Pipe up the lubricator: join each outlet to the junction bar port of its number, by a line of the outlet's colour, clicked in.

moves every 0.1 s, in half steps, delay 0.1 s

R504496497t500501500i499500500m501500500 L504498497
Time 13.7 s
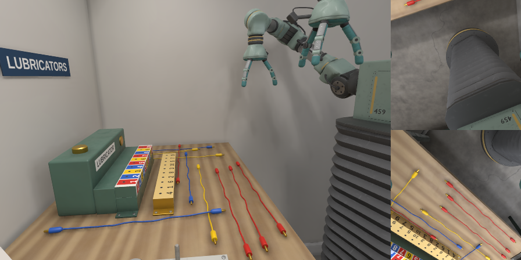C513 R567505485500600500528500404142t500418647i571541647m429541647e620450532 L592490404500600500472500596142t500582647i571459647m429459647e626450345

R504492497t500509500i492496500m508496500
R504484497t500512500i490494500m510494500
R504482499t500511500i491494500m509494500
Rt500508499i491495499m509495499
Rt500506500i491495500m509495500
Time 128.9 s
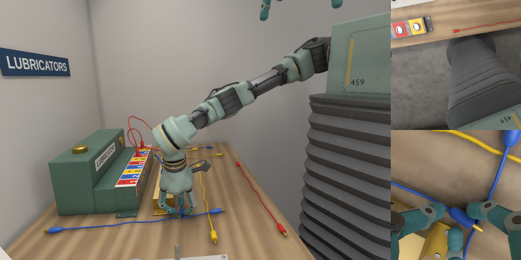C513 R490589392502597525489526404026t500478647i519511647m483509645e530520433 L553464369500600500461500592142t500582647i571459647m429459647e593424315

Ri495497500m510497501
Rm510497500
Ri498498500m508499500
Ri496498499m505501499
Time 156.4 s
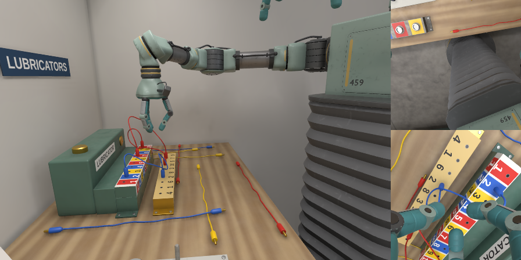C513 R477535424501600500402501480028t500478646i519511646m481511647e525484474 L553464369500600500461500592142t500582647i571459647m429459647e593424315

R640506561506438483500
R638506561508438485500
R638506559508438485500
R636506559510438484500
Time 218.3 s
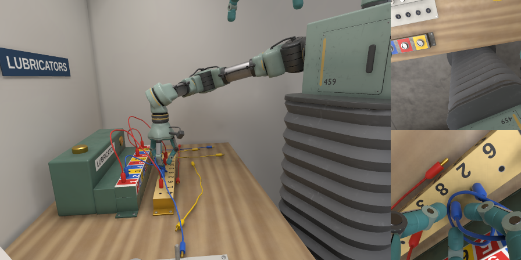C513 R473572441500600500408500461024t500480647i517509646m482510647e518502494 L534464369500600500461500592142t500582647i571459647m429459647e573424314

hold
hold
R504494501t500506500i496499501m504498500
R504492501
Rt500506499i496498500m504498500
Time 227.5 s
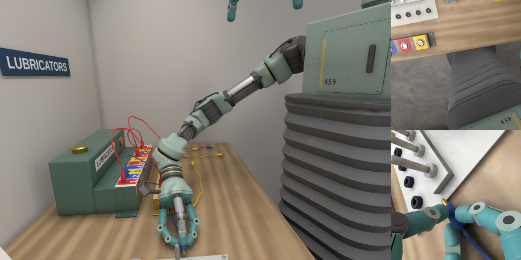C513 R493589359517564425485577562012t500483646i511502643m487504646e518531461 L534464369500600500461500592142t500582647i571459647m429459647e573424314

Ri489501495
hold
hold
Ri481494487m519493488
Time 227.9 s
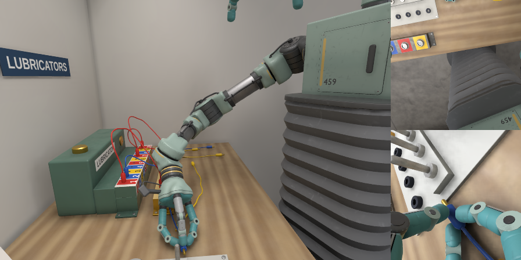C513 R493589359517564425485577562012t500483646i511502643m487504645e518531461 L534464369500600500461500592142t500582647i571459647m429459647e573424314

hold
hold
Ri483497490
Rt500502500
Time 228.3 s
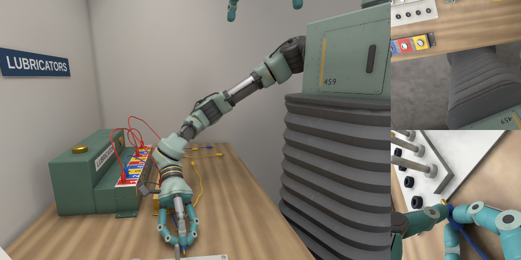C513 R493589359517564425485577562012t500482647i511499641m487502644e518531461 L534464369500600500461500592142t500582647i571459647m429459647e573424314

Ri483498491
Rt500503500
hold
hold
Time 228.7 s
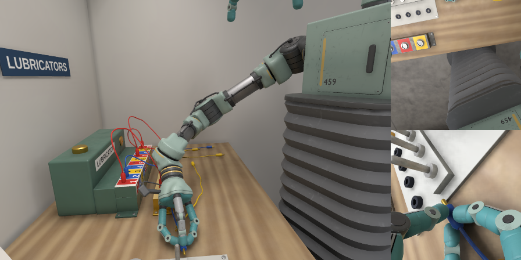C513 R493589359517564425485577562012t500483647i511499641m487502644e518531461 L534464369500600500461500592142t500582647i571459647m429459647e573424314

hold
R504488499
R504478499
R502464500
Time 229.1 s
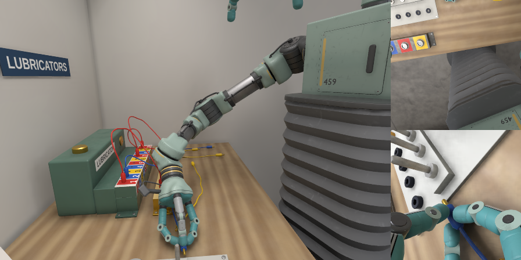C513 R493588359517564425486577562011t500483647i511499641m487502644e518531461 L534464369500600500461500592142t500582647i571459647m429459647e573424314

R502454500
R502446500
R502444500
R504460499
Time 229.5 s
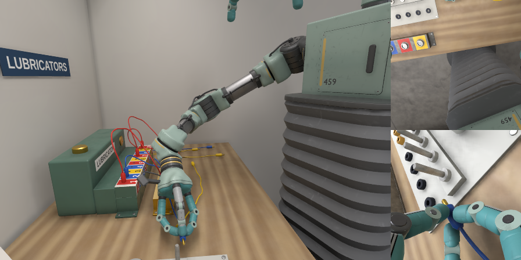C513 R493581359516564425485577562011t500483647i511499641m487502644e516527463 L534464369500600500461500592142t500582647i571459647m429459647e573424314

hold
hold
R504496499
hold
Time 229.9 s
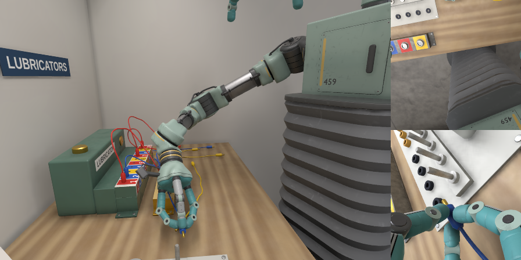C513 R493578359517564425485577562011t500483647i511499641m487502644e515524464 L534464369500600500461500592142t500582647i571459647m429459647e573424314

hold
R496478513502500500500
R490458528504498501500
R479432548515492504500
R474416560527482508500
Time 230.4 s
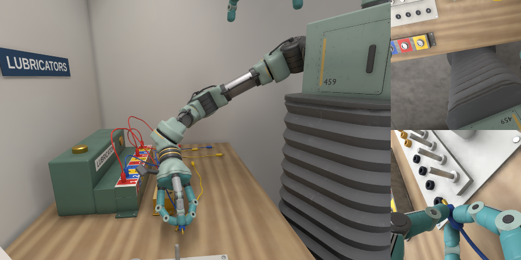C513 R492574361517565426485576563011t500483647i511499641m487502644e513520467 L534464369500600500461500592142t500582647i571459647m429459647e573424314

R470402569540474512500
R468394571547468517500
R468392571548464521500
R468394571548460523500
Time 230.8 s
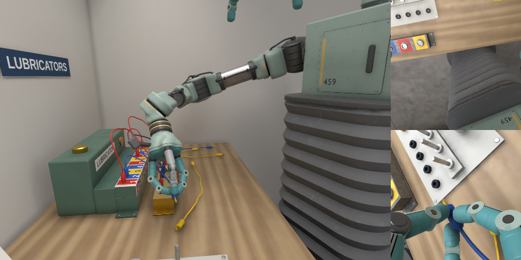C513 R488561372521578442473562574011t500483647i511499641m487502644e508506468 L534464369500600500461500592142t500582647i571459647m429459647e573424314

R466398576544458524500
R465402580542454524500
R462410586538452525500
R459416593534450525500
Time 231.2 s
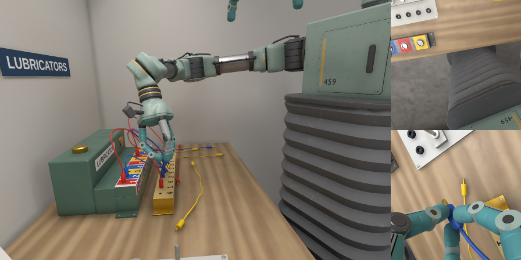C513 R481543388519594472445534577011t500483647i511499641m487502644e504484465 L534464369500600500461500592142t500582647i571459647m429459647e573424314

R454426604530448526500
R452436612526446527500
R449448621522442525500
R447460625518442524500
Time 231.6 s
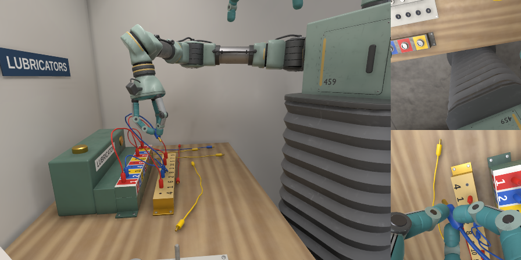C513 R474532404511599492423514563011t500483647i511499641m487502644e505476468 L534464369500600500461500592142t500582647i571459647m429459647e573424314

R444470629515442522500
R444478631513442522500
R442484632512442525500e527528575
R444486631508442529500e532538582
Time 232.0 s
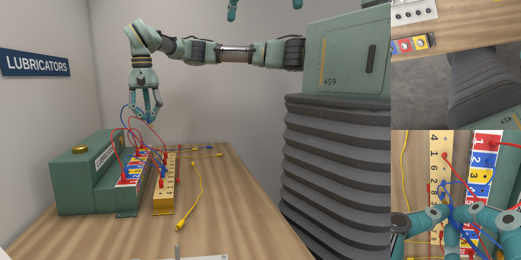C513 R464527426499600503406498534011t500483647i511499641m487502644e509475479 L534464369500600500461500592142t500582647i571459647m429459647e573424314

R444494631507444533500
R448502631503446536500
R452524626501448538500
R456548615498452541500
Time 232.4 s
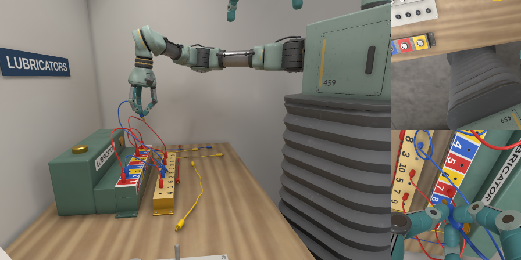C513 R454526449480598504402480501011t500483647i511499641m487502644e516481495 L534464369500600500461500592142t500582647i571459647m429459647e574424314

R467576594496454543500
R477596568494458543500
R490604540494464539500
R499600518491470534500
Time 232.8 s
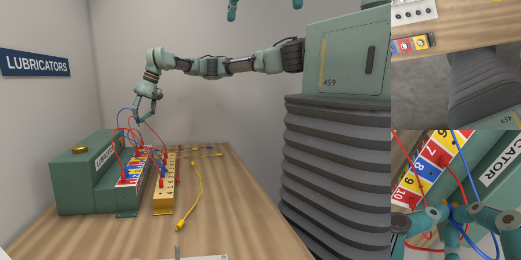C513 R447539467455589493414455474011t500483647i511499641m487502644e532492514 L534464369500600500461500592142t500582647i571459647m429459647e574424314

R505586505492478525500
R508572501495484519500
R508552497495490511500
R506536497
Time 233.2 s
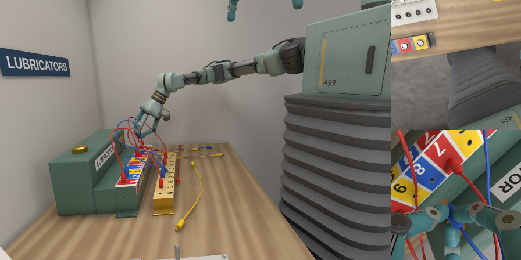C513 R447553469445582484425443466011t500483647i511499641m487502644e537494518 L534464369500600500461500592142t500582647i571459647m429459647e574424314

R504518497
hold
hold
hold
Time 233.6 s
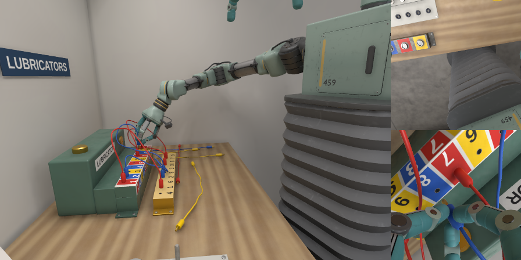C513 R447558469444581482427441465011t500483647i511499641m487502644e538496518 L534464369500600500461500592142t500582647i571459647m429459647e574424314

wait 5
R508508497
R512518496
R510524497500500498500
R502518500
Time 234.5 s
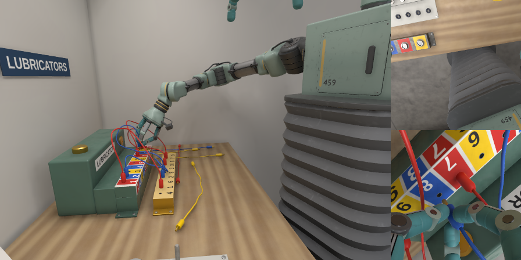C513 R448560468444581481427441465011t500483647i511499641m487502644e538496518 L534464369500600500461500592142t500582647i571459647m429459647e574424314

R498512500
R496508501
R500504500
R502504500
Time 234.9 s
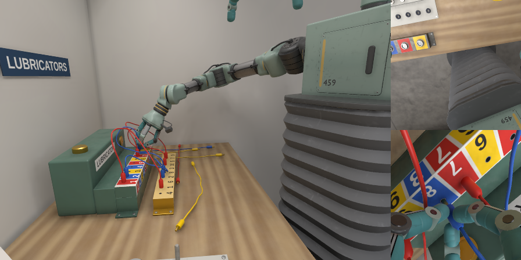C513 R447563468444581481427442465011t500483647i511499641m487502644e537498517 L534464369500600500461500592142t500582647i571459647m429459647e574424314

hold
hold
hold
hold
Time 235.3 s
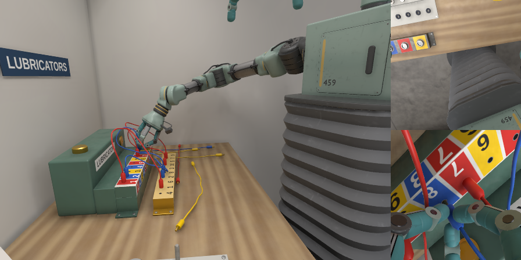C513 R447563469444581481427442465011t500483647i511499641m487502644e537498517 L534464369500600500461500592142t500582647i571459647m429459647e574424314

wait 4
R504502499
R504506499
R504508499
R504510499
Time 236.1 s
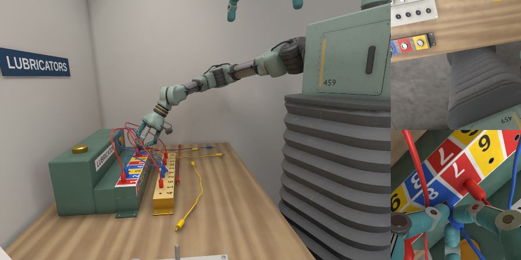C513 R447564469444581481427441465011t500483647i511499641m487502644e537498517 L534464369500600500461500592142t500582647i571459647m429459647e574424314

R504510499
R504510501
hold
R504506501
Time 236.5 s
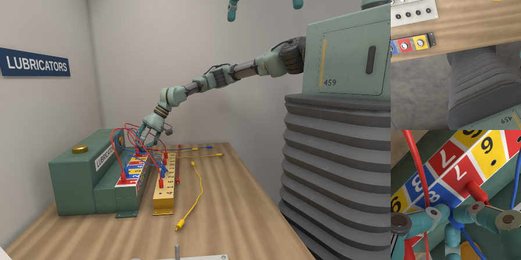C513 R447565469444581481427441466011t500484647i511500641m487503644e537499517 L534464369500600500461500592142t500582647i571459647m429459647e574424314

hold
hold
R502502500503500495500t500496499i510510506m494508502
R502498498505502489500t500495499i511511507m493509503
R500494498509502478500i512513507m493510503
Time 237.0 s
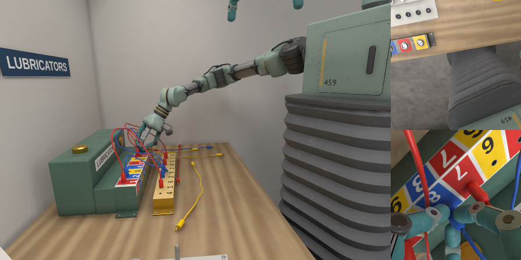C513 R447565469445581482426442465016t500482647i513503644m485507645e536499516 L534464369500600500461500592142t500582647i571459647m429459647e573424314

R497488496510502470500t500499500i504507502m497504501
R497488496515500462500i499503500m501500500
R497486494516502455500m502498499
R495484495517502451500i498503500
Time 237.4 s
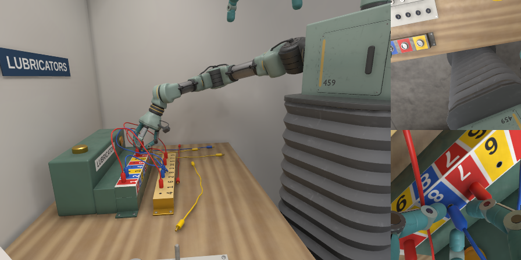C513 R447565469457589486418455464027t500480646i520510647m481512647e532499512 L534464369500600500461500592142t500582647i571459647m429459647e574424314

R493480495519502451500i498503500m501498500
R491478495519502449500i497503500
R489476495517502453500i497504500
R493478495513502466500
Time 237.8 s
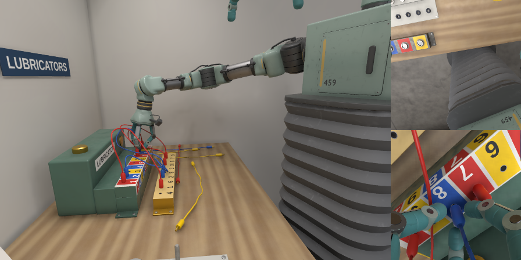C513 R447564469485599495409484461024t500480646i519508647m483510647e521499499 L534464369500600500461500592142t500582647i571459647m429459647e574424314

Ri498506500
hold
hold
hold
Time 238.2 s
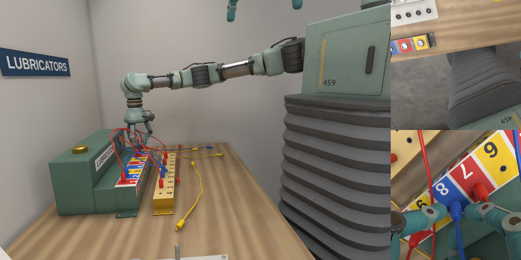C513 R446561468500600501408500461023t500480646i516510646m483510647e514497489 L534464369500600500461500592142t500582647i571459647m429459647e574424314

Ri501503500
hold
R502496498t500504500i497498500m505497500
R502494498i498497501
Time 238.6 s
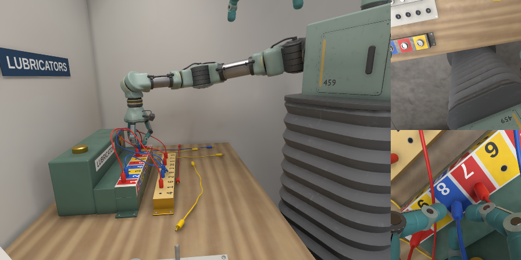C513 R446561469500600501408500461023t500480646i516512646m483510647e514497489 L534464369500600500461500592142t500582647i571459647m429459647e574424314

Rt500504500i497497500m505497499
Rt500504500i496497500m505497499
R504496499t500504500i496497500m505497500
Rt500504500i496497500
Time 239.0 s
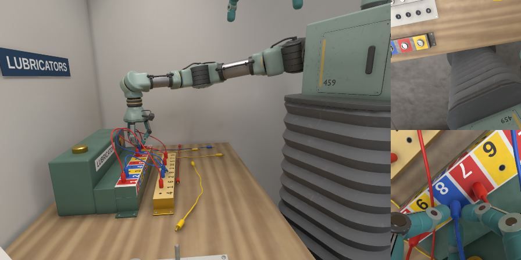C513 R446561468500600501408500461013t500485646i513508647m488507646e514497488 L534464369500600500461500592142t500582647i571459647m429459647e574424314

Rt500504500i496497500m504498500
Rt500504500i495498500m505497500
Rt500501500i499500499m501499499
R506500499t500505497i492496495m508496495
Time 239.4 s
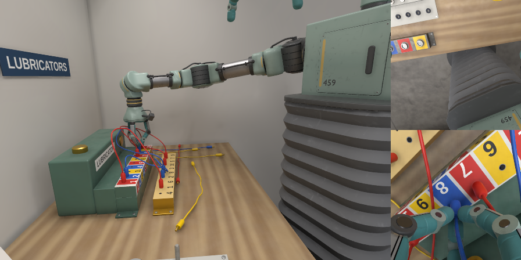C513 R445561468500600501408500461005t500489647i510505647m492504647e514497488 L534464369500600500461500592142t500582647i571459647m429459647e574424314

R506504501t500507497i491495495m509495495
R506510501
R504516501
R504524501
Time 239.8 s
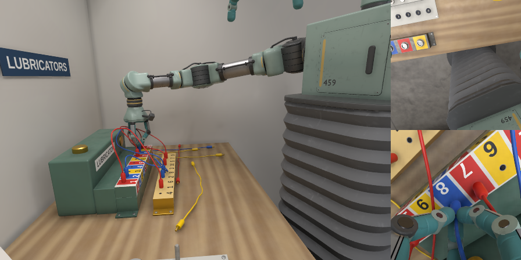C513 R446561469499600501408500461003t500490647i509505647m493504647e514497489 L534464369500600500461500592142t500582647i571459647m429459647e574424314

R504530501
R504530501
R504532501
hold
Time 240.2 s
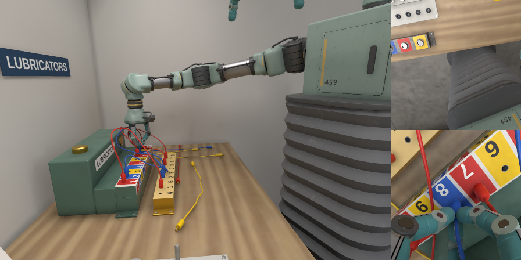C513 R446563469499600500408499461002t500490647i509505646m493504647e514498488 L535464369500600500461500592142t500582647i571459647m429459647e573424314

R504528501
R504518501e495500493
R504506501
R504500501
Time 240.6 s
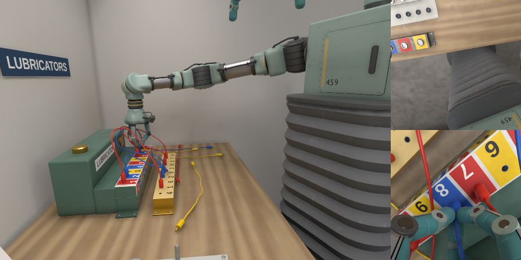C513 R446563469499600500408499461003t500490646i509505646m493504647e513497488 L535464369500600500461500592142t500582647i571459647m429459647e573424314

R504494501
R506494501
hold
hold
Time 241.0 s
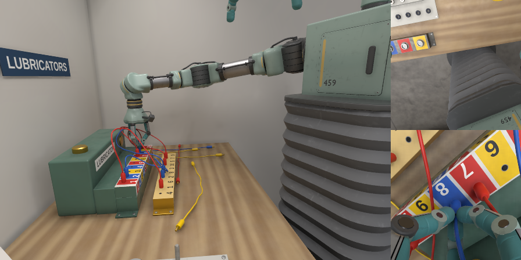C513 R446562469500600501408500461003t500490647i509504647m493503647e514497488 L534464369500600500461500592142t500582647i571459647m429459647e573424314

hold
hold
Rt500505497
R504496499t500500498i497498497m503499497
Rt500493500i505503499m494504499
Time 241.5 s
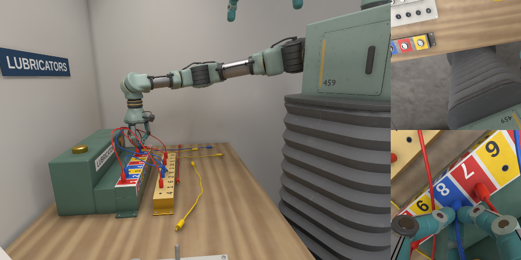C513 R446562469500600501408500461003t500490647i509505647m493504647e514497489 L534464369500600500461500592142t500582647i571459647m429459647e574424314

Rt500488501i509506500m488507500
Rt500489501i510506500m487507500
Ri509505500m492504500
Ri507504500m497502500
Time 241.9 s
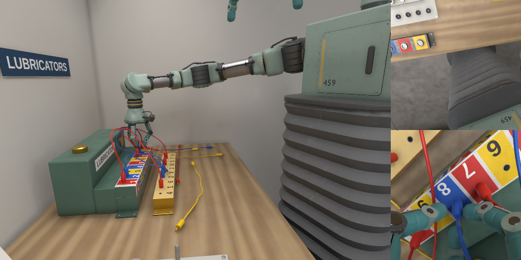C513 R446562469500600501408500461024t500479647i517509646m483510646e514497489 L534464369500600500461500592142t500582647i571459647m429459647e574424314

hold
hold
R503494495i504503502
R503488495
R503470495
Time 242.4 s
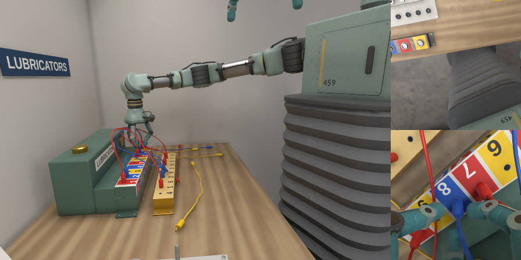C513 R446562469500600501408500461029t500478647i520511646m481511646e514497489 L534464369500600500461500592142t500582647i571459647m429459647e574424314

R506446497500496498500
R508418497503486493500i502501501
R520398497506474487500i501501501
R546390493512460482500i498499500
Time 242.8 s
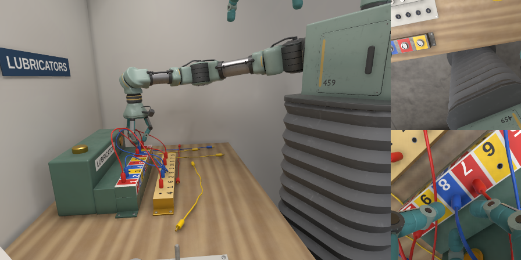C513 R446556469501600501409501459031t500478647i522513647m481511646e513494489 L534464369500600500461500592142t500582647i571459647m429459647e574424314

R575394489514452482500i497498499
R603420487516446482500i497498499
R619448487516444484500
R627476486516442484500
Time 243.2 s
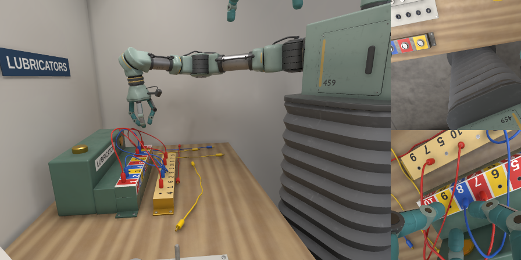C513 R456539467509599509423513438029t500478647i520512647m481511646e514485492 L534464369500600500461500592142t500582647i571459647m429459647e574424314

R627494486516442486500
R625506484518442485500
R621516485520442487500
R617526485523444489500
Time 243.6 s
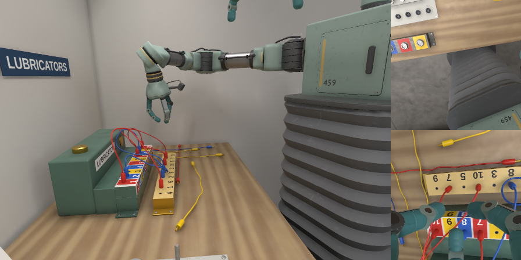C513 R476536465512597522449525418029t500478647i520511647m481511646e520482501 L534464369500600500461500592142t500582647i571459647m429459647e574424314

R611538488527446490500
R600554492529448492500e490506487
R588568495533448491500e479514469
R569582500538452495500e471532456
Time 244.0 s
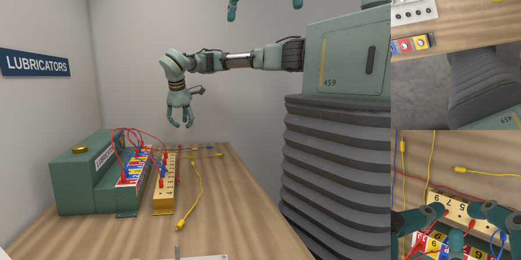C513 R494542463507592540479540411029t500478647i520511647m481511646e521483502 L534464369500600500461500592142t500582647i571459647m429459647e574424314

R553592502540454498500e468550446
R535602505541456502500e464556432
R523604507541458504500e465558426
R514602510537464505500
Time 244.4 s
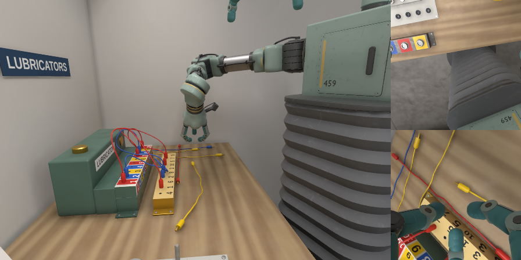C513 R504559464493578562507562422029t500478647i520511647m481511646e514491491 L534464369500600500461500592142t500582647i571459647m429459647e574424314

R508594511533470505500
R503576510523480505500
R501558508515486504500
R503534504
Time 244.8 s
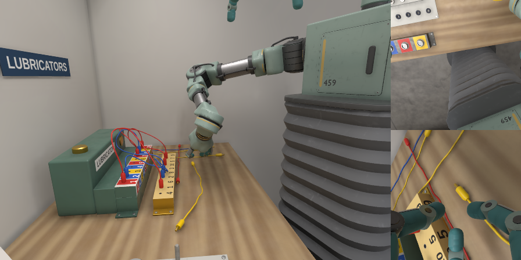C513 R504575466481565573517576437029t500478647i520511647m481511646e512502482 L534464369500600500461500592142t500582647i571459647m429459647e574424314

hold
hold
hold
hold
R500496502t500501500i499499500
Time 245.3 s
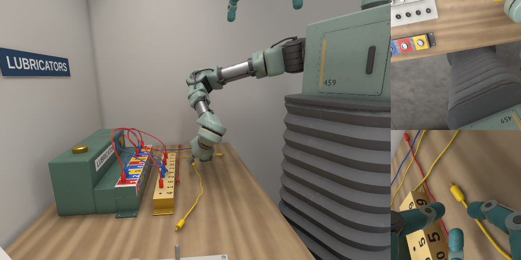C513 R504578466479564574518577439029t500478647i520511647m481511646e512503482 L534464369500600500461500592142t500582647i571459647m429459647e574424314

R496502515500506502500t500504499i496497498m503498499
R490508532500510502500t500512495i485491492m515491493
R487518548498516500500t500504498i495497498m504497498e527522545
R484528559498520500500t500510496i487493494m513493494e531528550
